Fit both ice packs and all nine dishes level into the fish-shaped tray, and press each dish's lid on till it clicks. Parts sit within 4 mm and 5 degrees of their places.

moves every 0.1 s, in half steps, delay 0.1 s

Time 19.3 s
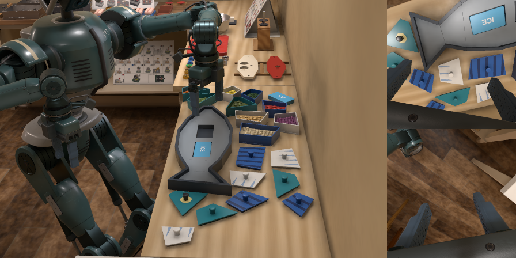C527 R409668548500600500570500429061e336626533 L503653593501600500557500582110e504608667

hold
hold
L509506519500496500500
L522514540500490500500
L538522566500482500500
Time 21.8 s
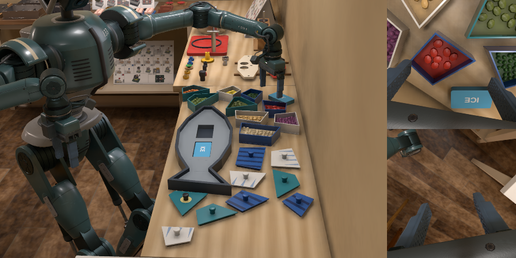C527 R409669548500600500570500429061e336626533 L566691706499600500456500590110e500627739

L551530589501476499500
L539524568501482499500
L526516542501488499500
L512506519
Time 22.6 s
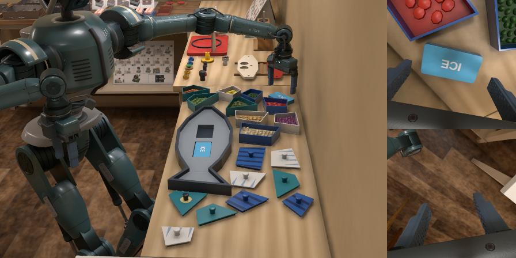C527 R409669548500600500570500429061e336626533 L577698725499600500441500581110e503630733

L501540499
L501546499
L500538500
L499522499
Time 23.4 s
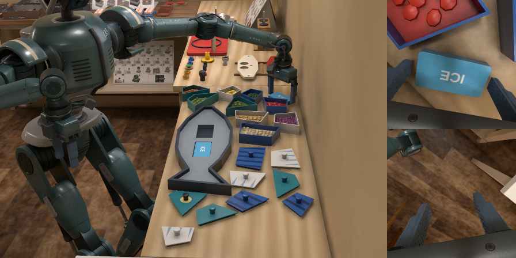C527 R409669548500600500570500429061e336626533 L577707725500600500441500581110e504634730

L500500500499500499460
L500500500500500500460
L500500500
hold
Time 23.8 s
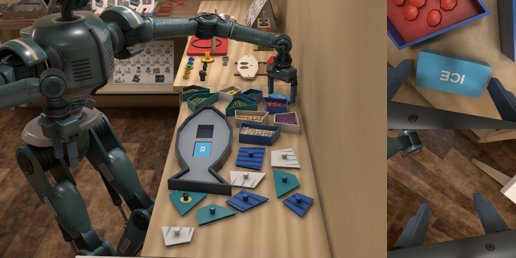C527 R409669548500600500570500429061e336626533 L577707725500600500441500581110e504634731

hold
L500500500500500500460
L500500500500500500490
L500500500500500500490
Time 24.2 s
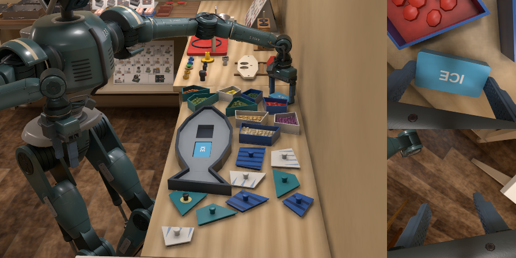C527 R409669548500600500570500429061e336626533 L577707725500600500441500581096e504634731

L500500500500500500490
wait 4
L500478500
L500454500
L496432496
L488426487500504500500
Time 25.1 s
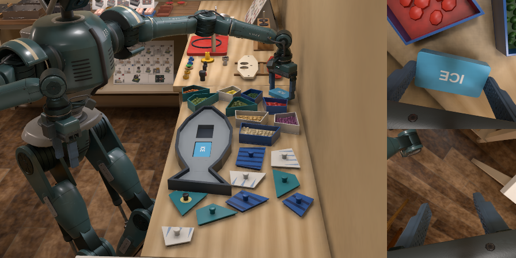C527 R409669548500600500570500429061e336626533 L576698725500600500441500581096e503630734

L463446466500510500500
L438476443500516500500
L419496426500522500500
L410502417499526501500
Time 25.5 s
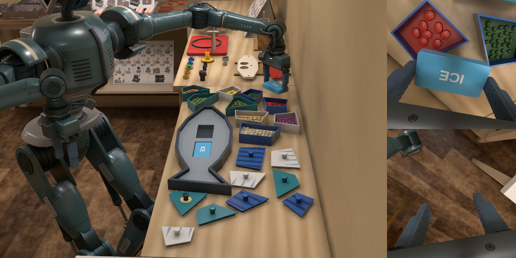C527 R409669548500600500570500429061e336626533 L565691714501600501450500587096e497627744

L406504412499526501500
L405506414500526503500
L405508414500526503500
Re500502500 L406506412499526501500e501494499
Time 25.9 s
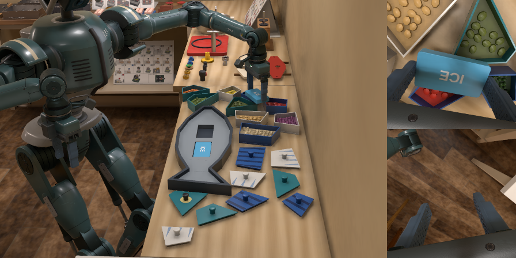C527 R409669548500600500570500429061e336626533 L545692695501600501468499595096e493627748

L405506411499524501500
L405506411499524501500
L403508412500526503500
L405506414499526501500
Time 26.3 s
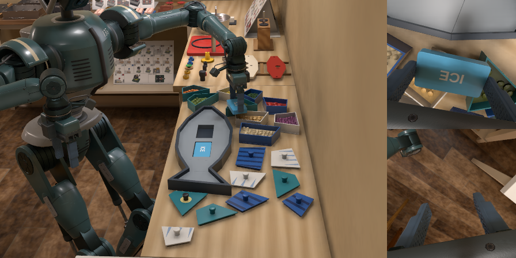C527 R409669548500600500570500429061e336626533 L525694677501600500486500599096e496627745

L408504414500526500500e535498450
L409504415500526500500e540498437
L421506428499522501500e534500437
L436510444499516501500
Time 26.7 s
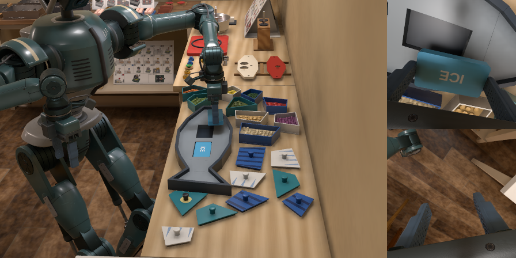C527 R409669547500600500570500429061e336626533 L506695659502600501504499600096e504627733

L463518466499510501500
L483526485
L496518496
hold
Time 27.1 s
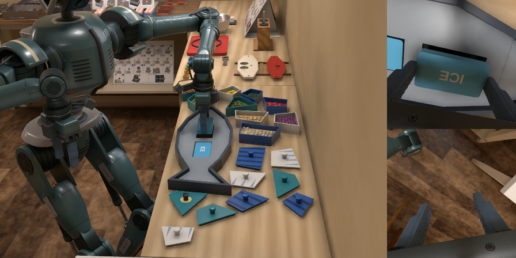C527 R409668548500600500570500429061e337626533 L501699655501600500509500600096e506628728

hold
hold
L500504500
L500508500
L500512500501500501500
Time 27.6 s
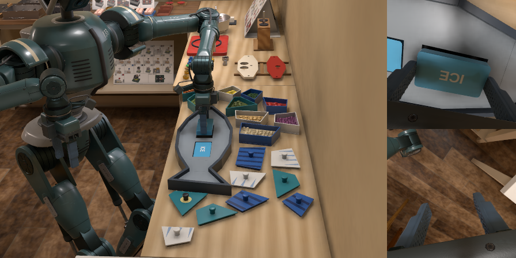C527 R409669548500600500570500429061e336626533 L501700655501600500509500600096e506629727

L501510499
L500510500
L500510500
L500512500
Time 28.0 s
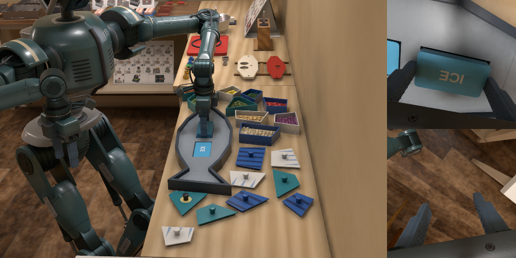C527 R409669548500600500570500429061e336626533 L501702655500600500509499600096e506630727

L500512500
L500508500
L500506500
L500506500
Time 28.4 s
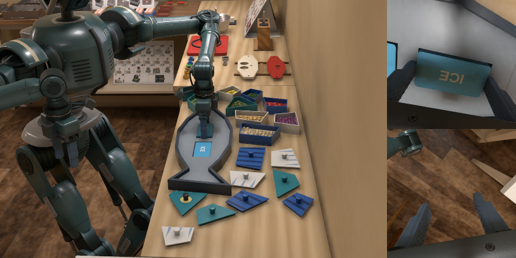C527 R409669548500600500570500429061e336626533 L501704654500600500509500600096e506631726

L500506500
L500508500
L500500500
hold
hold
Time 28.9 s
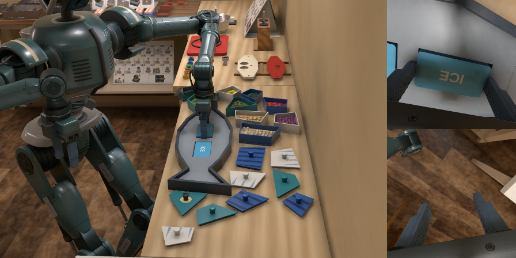C527 R409669548500600500570500429061e336626533 L501704655500600500509500600096e506631727

hold
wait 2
L500500500500500500510
L500500500500500500509
hold
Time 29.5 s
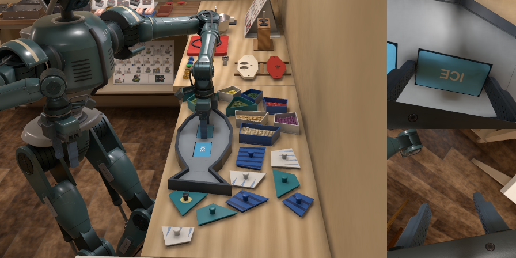C527 R409669548500600500570500429061e336626533 L501704654500600500509500600105e506631727

hold
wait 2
L500484508500498500500
L499468520500496500460
L494466552500492500460
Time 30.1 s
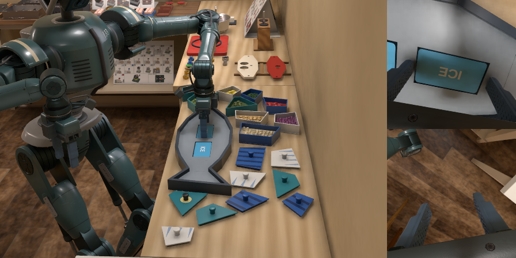C527 R409669547500600500570500429061e336626533 L501701656500600500507500600102e505629729

L491478586500486500460
L488488610500482500460
L487494620500480500460
L487496623501480501460
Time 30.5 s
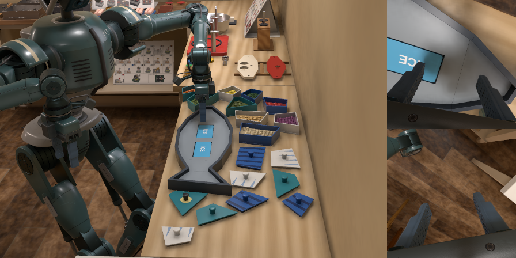C527 R409669548500600500570500429061e336626533 L498697678501600500495501600066e490628751

L487498623501480501460
L487498623501478499460
L488496624501478499465e361492571
L488496624501480501500e358496554
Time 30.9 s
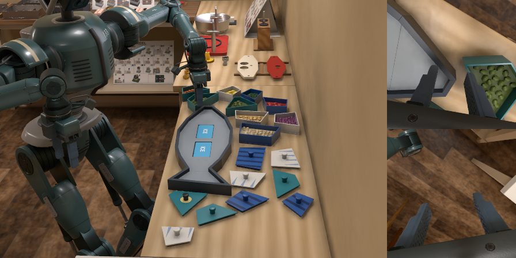C527 R409669548500600500570500429061e336626533 L495697704501600500479500598030e462626770

L487498623501480501500e363496536
L488498616501480499500
L489496604501482499500
L492496579501486501500
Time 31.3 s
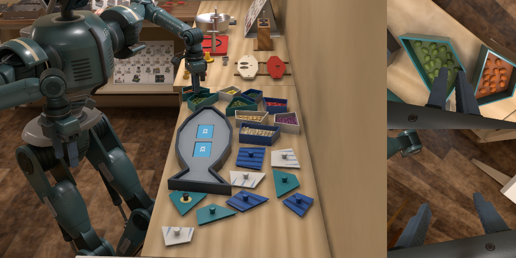C527 R409669548500600500570500429061e336626533 L492696729501600499466501594013e435624775

L494498552501492501500
L496500525500496500500
L500500508
hold
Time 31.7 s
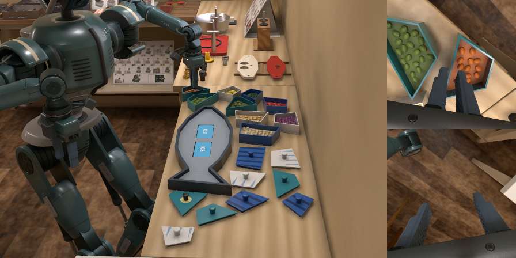C527 R409669548500600500570500429061e336626533 L491696736500600499462501592013e430623775

hold
L503520500e508508500
L506538500501502501500e518512502
L506542500
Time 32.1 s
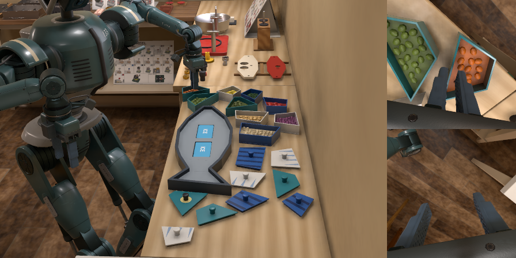C527 R409669548500600500570500429061e336626533 L492700736500600500462500593013e432624775

L503536500
L499522501
hold
L500500500
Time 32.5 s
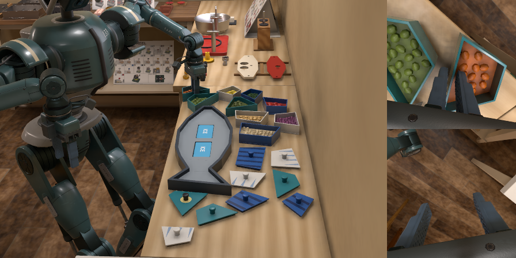C527 R409669548500600500570500429061e336626533 L493705736500600500463500593013e434624775

L500500500500500500487
hold
hold
hold
